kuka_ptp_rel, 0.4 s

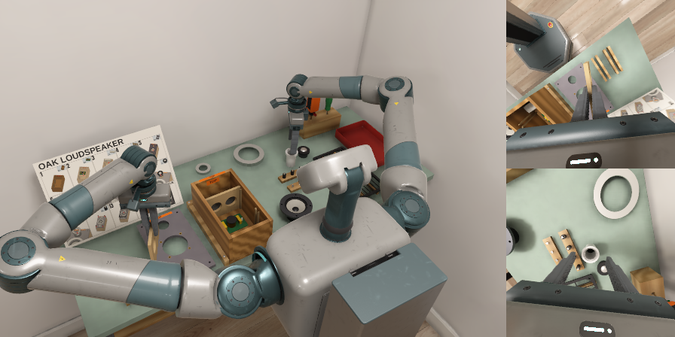R joints 108 39 -119 82 -73 75 -25, 691 -314 908, 0 0 -100, 89 -46 0, 75. L joints 127 64 -112 131 -71 89 40, 432 324 1013, 0 1 -100, 40 92 1, 8. Torso joints 636. Base. Camera -396 460 1990, 64 -36 -68, -47 -88 2

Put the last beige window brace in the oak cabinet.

R: PTP_REL {A1 0.11, A2 0.02, A3 0.02, A4 0.05, A5 0.03, A6 0.08, A7 0.03}
L: PTP_REL {A1 0.62, A2 -10.71, A3 4.20, A4 -1.73, A5 5.69, A6 -2.04, A7 -7.79}
L: GRIP(5.6)
SET_torso({t1 -1.0})
